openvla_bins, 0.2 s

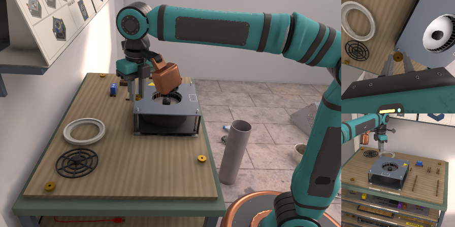R -103 -56 772, -6 83 56, 73 -34 59, 25. Camera 560, 7 -83 -56

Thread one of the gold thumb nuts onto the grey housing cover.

128 131 130 128 128 128 39
